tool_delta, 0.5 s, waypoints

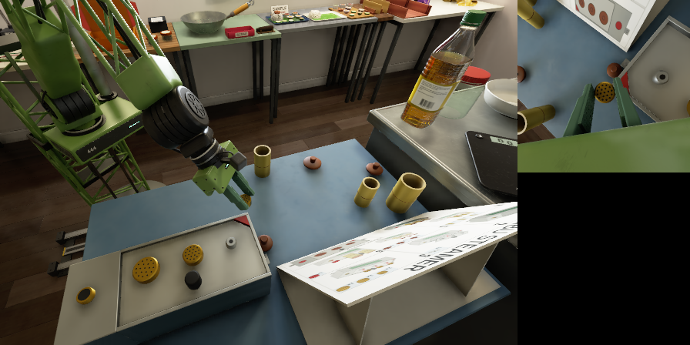R -28 449 334, 52 84 -17, -31 1 -95, 31. Base. Camera 1508, -1 72 69, 100 1 0

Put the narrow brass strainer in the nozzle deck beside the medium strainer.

R505593498492500511469 B500500500
